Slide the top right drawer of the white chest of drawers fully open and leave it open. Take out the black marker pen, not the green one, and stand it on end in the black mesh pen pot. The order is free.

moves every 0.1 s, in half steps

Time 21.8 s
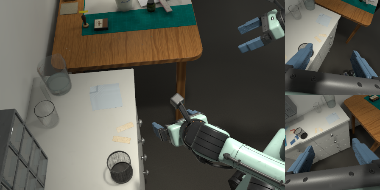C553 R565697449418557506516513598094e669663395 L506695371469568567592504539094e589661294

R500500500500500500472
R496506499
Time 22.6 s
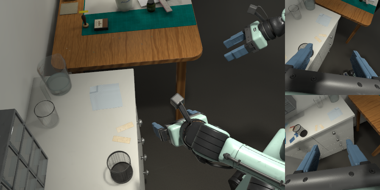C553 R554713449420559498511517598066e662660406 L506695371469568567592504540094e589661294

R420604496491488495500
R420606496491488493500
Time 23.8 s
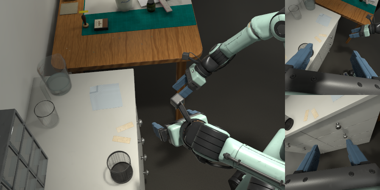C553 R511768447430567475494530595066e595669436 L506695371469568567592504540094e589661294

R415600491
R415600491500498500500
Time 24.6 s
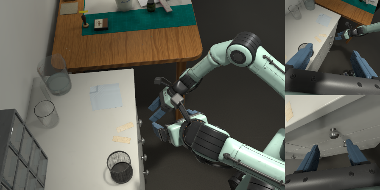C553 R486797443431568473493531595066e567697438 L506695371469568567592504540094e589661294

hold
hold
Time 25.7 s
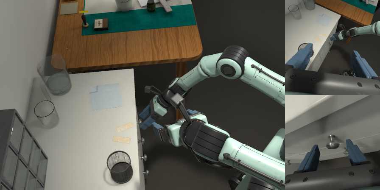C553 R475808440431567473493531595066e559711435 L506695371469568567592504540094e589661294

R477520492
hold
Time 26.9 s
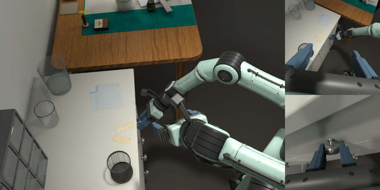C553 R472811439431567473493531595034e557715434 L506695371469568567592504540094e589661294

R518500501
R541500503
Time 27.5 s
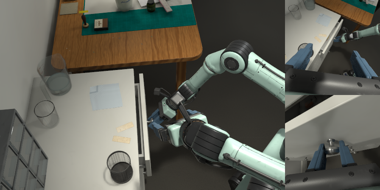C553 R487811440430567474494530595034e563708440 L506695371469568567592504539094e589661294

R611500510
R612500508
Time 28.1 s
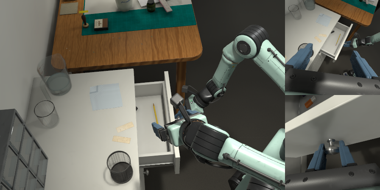C553 R516811442431567474494530595034e575699449 L506695371469568567592504539094e589661294

R609500510
R612500508
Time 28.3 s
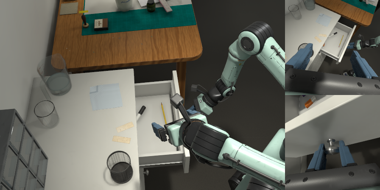C553 R526811443431567474494530595034e579698451 L506695371469568567592504539094e589661294

R612500508
R612500508
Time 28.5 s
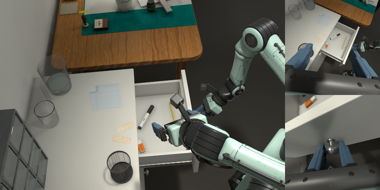C553 R536811444431567474494530595034e583697453 L506695371469568567592504539094e589661294

R609500510
R602500508
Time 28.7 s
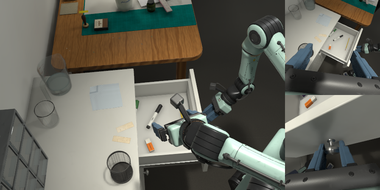C553 R545811444431567474494530595034e587696456 L506695371469568567592504539094e589661294

R592500507
R575500506
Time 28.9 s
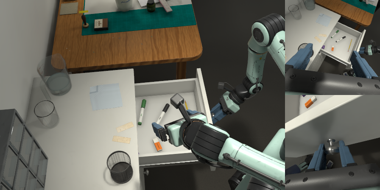C553 R553811445431567474493530595034e591696458 L506695371469568567592504539094e589661294

R559500504
R541500503
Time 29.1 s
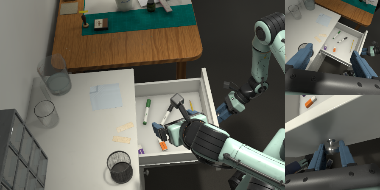C553 R558811445431567474493530595034e593696459 L506695371469568567592504539094e589661294

R529500502
R518500501
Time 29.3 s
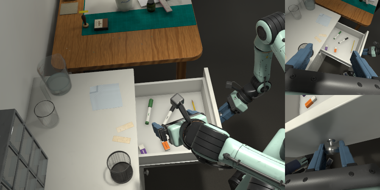C553 R560811445431567474493530595034e595696460 L506695371469568567592504539094e589661294

R513500499
hold
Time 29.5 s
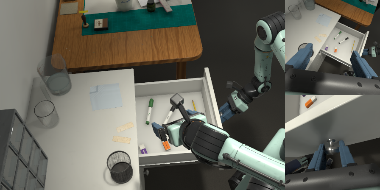C553 R560811445431567474493530595034e595696460 L506695371469568567592504540094e589661294

hold
hold
R510496501498500499532 L500508508500504500460
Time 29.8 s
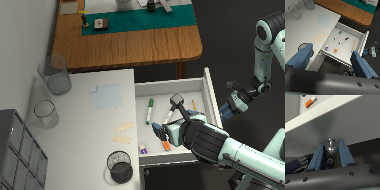C553 R560811445431567474493530595034e595696460 L506695371469568567592504540094e589661294

R512492503 L499520518498508499460
R509484507 L496540538496516499460
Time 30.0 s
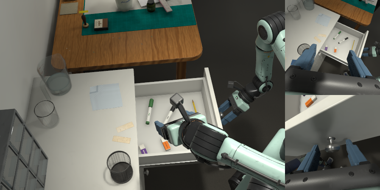C553 R561810445431567474493531595066e596696460 L506696372470568567593504538062e587661294

R506478508 L491558556497522497487
R511466511 L488576573495528496500
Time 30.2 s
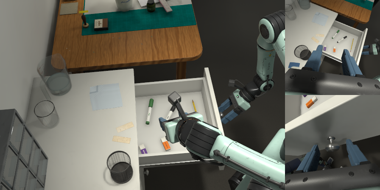C553 R562808446431567473493531595066e597694460 L505701377475569568595504532049e582659294

R516452517 L488588582495532496500
R521436522 L490594587493536496500
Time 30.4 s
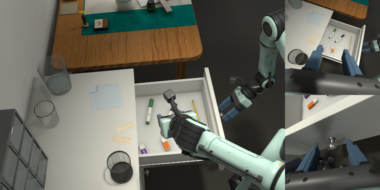C553 R563804447431567473493531595066e599690459 L504709384482570569597503523049e572657296

R526424526 L488596586492538498500
R527412530 L488598586492538498500
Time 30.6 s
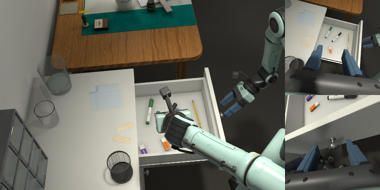C553 R566798450431567473494531595066e603684456 L503717391491572568599502511049e561656301

R530406533 L489600584494536498500
R530408533 L489600582494536498500
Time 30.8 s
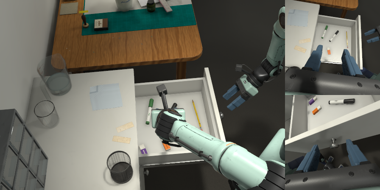C553 R568790452431567473494531595066e609677452 L502726399499574567600502500049e550655308

R529414531 L488600580494536500500
R524426525 L489602578494536500500
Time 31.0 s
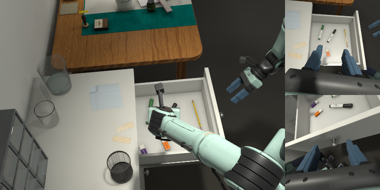C553 R571782455431567473494531595066e614671447 L502735406507575566599501489049e540656316

R519440520 L491604578494536500500
R513458514 L491606576494536500500
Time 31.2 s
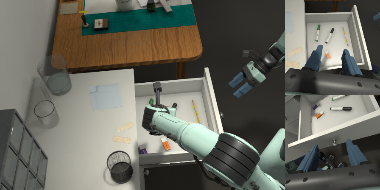C553 R573776457431567473493531595066e618668444 L501744413514577563597501478049e532659326

R508472508 L492606574493534502500
R505486505 L491608570493530502500
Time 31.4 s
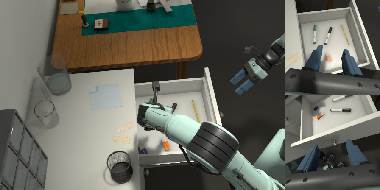C553 R574773458431567473494531595066e620666442 L500753420520578559594500467049e524664335

R501494502 L493608569495526503500
L494610567498518501500
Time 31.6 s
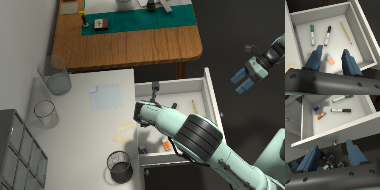C553 R574772458431567473493531595066e621666441 L500763426525579555591500459049e518670344

L493612562
L494616559
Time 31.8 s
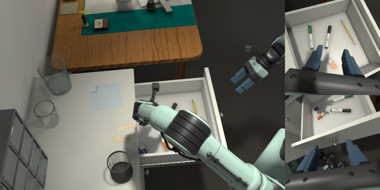C553 R574772458431567473493531595066e621666441 L500770430527580554590500456049e513677351

L496616553500500500500
L500610546
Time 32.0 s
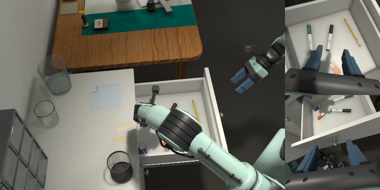C553 R574772458431567473493531595066e621666441 L500783436527580554589500455049e509684357

L500598537
L501574525
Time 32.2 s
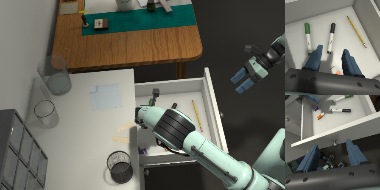C553 R574772458431567473493531595066e621666441 L500793440528580553589500455049e506692362

L501550517
L500526506
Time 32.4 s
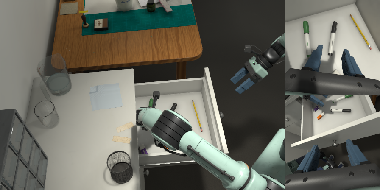C553 R574772458431567473493531595066e621666441 L500798442527580554589500455049e505696364

hold
L498502499
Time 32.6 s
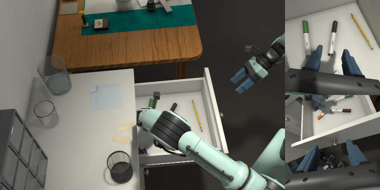C553 R574772458431567473493531595066e621666441 L500799442527580554589500455049e504697364

hold
hold
L501510504
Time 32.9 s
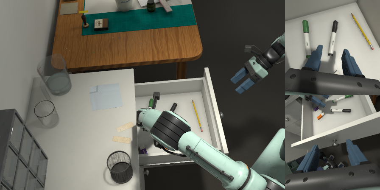C553 R574772458431567473493531595066e621666441 L500799442527580554589500455049e504697364

L504522509
L508542517500498500500
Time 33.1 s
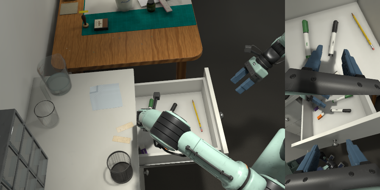C553 R574772458431567473493531595066e621666441 L500801443527580554589500455049e504698365

L509556521500496500500
L511560522
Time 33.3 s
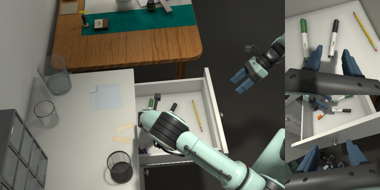C553 R574772458431567473493531595066e621666441 L501805444527580554590500456049e503702367

L507556519
L506546514
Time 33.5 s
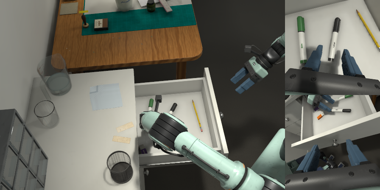C553 R574772458431567473493531595066e621666441 L502811446526580554590500457049e503706369

L505538512
L504528507
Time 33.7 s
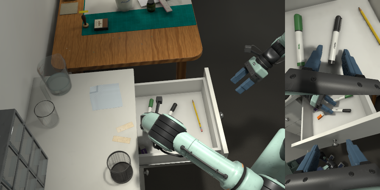C553 R574772458431567473493531595066e621666441 L502814447526580554590500457049e502710370

L503518505
L501510502
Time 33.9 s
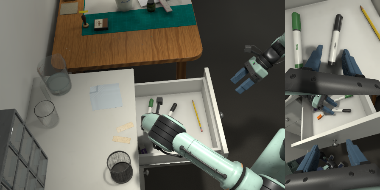C553 R574772458431567473493531595066e621666441 L503816448526580554590500457049e502711371

hold
hold
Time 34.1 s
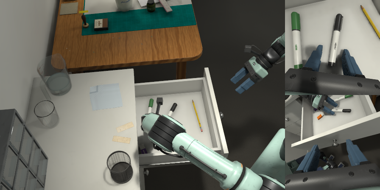C553 R574772458431567473493531595066e621666441 L503817448526580554590500457049e502712371

hold
L500500500500498500460
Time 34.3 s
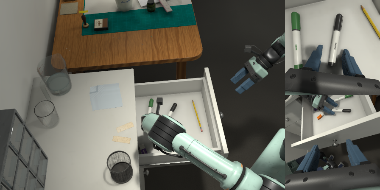C553 R574772458431567473493531595066e621666441 L502817448526580554590500457048e502712371

L500500500500498500460
L500500500500500500466
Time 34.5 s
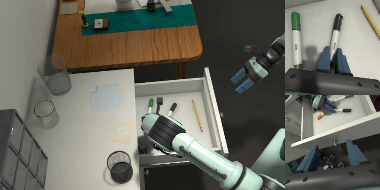C553 R574772458431567473493531595066e621666441 L503817448526580554590500457016e502712371

hold
L498494499
L500482500
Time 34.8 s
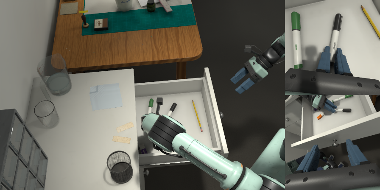C553 R574772458431567473493531595066e621666441 L502817448526580554590500457016e502712371

L499456498
L498424493
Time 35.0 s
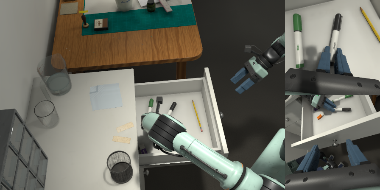C553 R574772458431567473493531595066e621666441 L502814448526580554590500457016e503709370

L495398488
L494382484
